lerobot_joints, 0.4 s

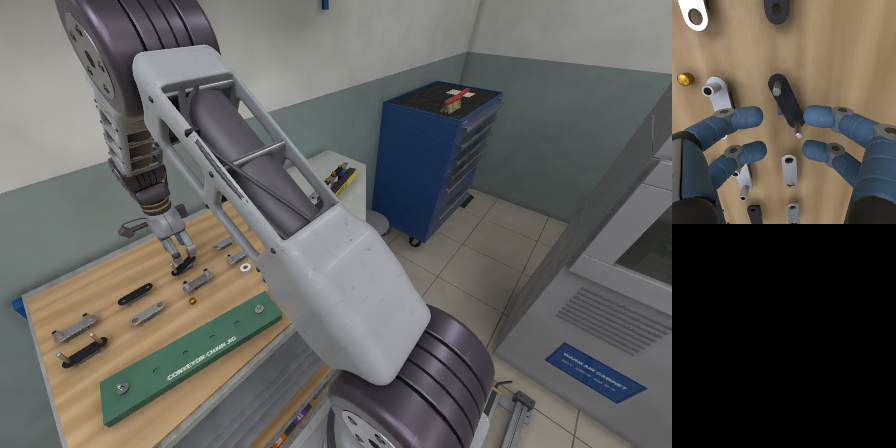R joints -2 48 87 0 45 5, 893 26 72, 1 0 -100, 100 -5 1, 34, tips 18 -25 131, 18 25 130, -18 25 131, -18 -25 131. Torso joints 464. Base. Camera 242 127 604, 51 -57 -65, -74 -67 0
{"j1.pos": -2.3, "j2.pos": 47.6, "j3.pos": 87.1, "j4.pos": 0.2, "j5.pos": 44.8, "j6.pos": 5.1, "grip.pos": 27, "thumb_x.pos": 18.4, "thumb_y.pos": -24.9, "thumb_z.pos": 130.8, "index_x.pos": 18.4, "index_y.pos": 24.7, "index_z.pos": 130.4, "middle_x.pos": -18.4, "middle_y.pos": 24.7, "middle_z.pos": 130.7, "ring_x.pos": -18.4, "ring_y.pos": -24.7, "ring_z.pos": 130.6, "t1.pos": 463.6, "forward.pos": 0.0, "left.pos": 0.0, "turn_left.pos": 0.0}

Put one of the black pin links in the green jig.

{"j1.pos": -2.6, "j2.pos": 47.9, "j3.pos": 86.7, "j4.pos": 0.4, "j5.pos": 44.9, "j6.pos": -5.5, "grip.pos": 27, "thumb_x.pos": 18.4, "thumb_y.pos": -24.5, "thumb_z.pos": 130.9, "index_x.pos": 18.4, "index_y.pos": 24.0, "index_z.pos": 130.5, "middle_x.pos": -18.4, "middle_y.pos": 24.9, "middle_z.pos": 130.6, "ring_x.pos": -18.4, "ring_y.pos": -24.9, "ring_z.pos": 130.6, "t1.pos": 463.6, "forward.pos": 0.0, "left.pos": 0.0, "turn_left.pos": 0.0}
